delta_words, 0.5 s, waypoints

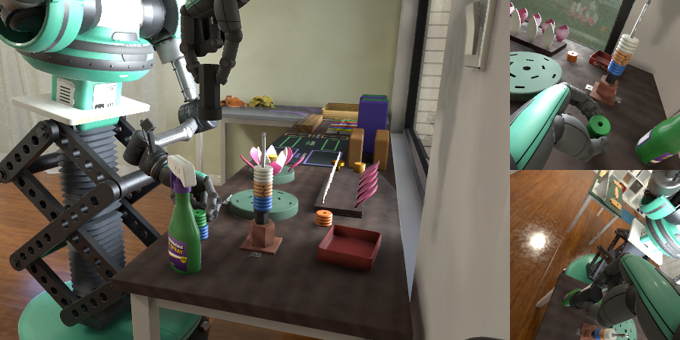R -59 31 568, -1 100 -1, -90 -1 44, 10, tips 15 30 124, 15 64 125, 6 45 63, -10 43 56, -22 42 51. L -109 322 789, 23 60 -77, -96 -1 -29, 30, tips 15 -22 124, 23 -66 126, 6 -67 125, -10 -42 56, -22 -41 51. Base. Camera 370, 0 28 96, 100 -2 0

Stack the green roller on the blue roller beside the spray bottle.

R right 0 close 10t501511497i501489497m500499500r500500500l501499500 L right 1 down 1 away 1 tipaway 1 close 14t500497499i500502499m500502499r500499500l500500500 B500500500
